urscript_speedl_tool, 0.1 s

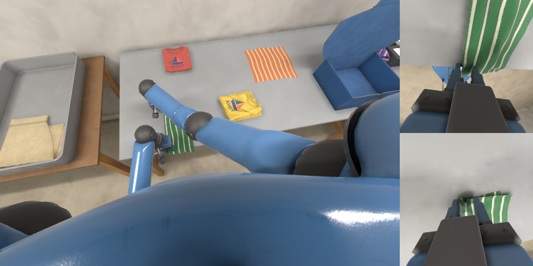R -191 769 483, 13 98 16, 97 -16 18, 36. L -150 772 249, 23 97 6, 95 -24 19, 28. Base. Camera 1594, 0 92 40, 100 0 0

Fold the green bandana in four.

speedl(in_tool([0.004, 0.003, -0.018, 0.00, 0.00, 0.00]), a=5) # right
rq_move(106) # right
speedl(in_tool([-0.009, 0.002, -0.018, 0.00, 0.00, 0.00]), a=5) # left
rq_move(107) # left
set_base([0.000, 0.000, 0.00])
